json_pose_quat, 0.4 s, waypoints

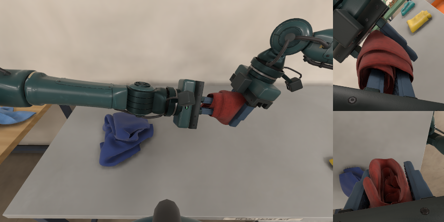R 432 -171 442, -4 33 -94, -99 -14 -1, 46. L 425 -143 476, 12 -97 -22, -51 13 -85, 12. Base. Head 0 41. Camera 113 0 736, 75 0 -66, 0 -100 0
{"right": {"position": [0.432, -0.171, 0.442], "rotation": [0.112, -0.745, 0.646, 0.125], "gripper": 0.046}, "left": {"position": [0.425, -0.143, 0.476], "rotation": [0.118, 0.245, -0.741, 0.613], "gripper": 0.012}, "base": [0.000, 0.000, 0.000], "head": [0.002, 0.720]}

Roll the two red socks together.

{"right": {"position": [0.433, -0.171, 0.442], "rotation": [0.108, -0.744, 0.647, 0.126], "gripper": 0.070}, "left": {"position": [0.425, -0.144, 0.475], "rotation": [0.117, 0.246, -0.741, 0.614]}, "base": [-0.001, 0.000, 0.000]}
